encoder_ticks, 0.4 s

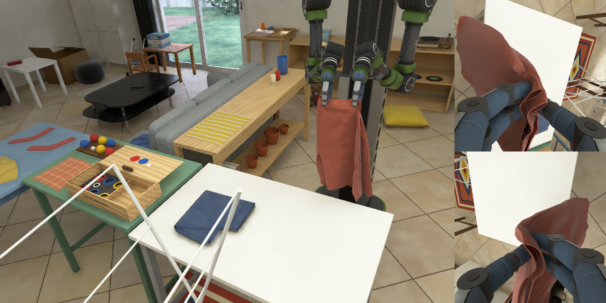R joints -34 2 130 -24 -69 -160, 514 -11 1241, 44 8 -90, -88 -14 -45, 0, tips 0 -5 145, 12 10 148, -12 11 148. L joints -25 -4 136 -31 -69 -156, 514 112 1255, 50 4 -87, 86 8 50, 0, tips 0 8 145, 12 -8 147, -12 -6 148. Torso joints 843. Base. Camera 1830 408 1852, -69 -50 -52, -54 84 -9
1667,2066,3525,1779,1265,222,0,0,-5,145,12,10,148,-12,11,148,1759,2007,3599,1696,1266,273,0,0,8,145,12,-8,147,-12,-6,148,843,0,0,2048

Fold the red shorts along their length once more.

1670,2069,3520,1783,1267,219,0,0,26,125,12,-17,133,-12,-15,134,1761,2011,3593,1698,1267,271,0,0,-22,126,12,17,134,-12,20,132,843,-28,0,2048
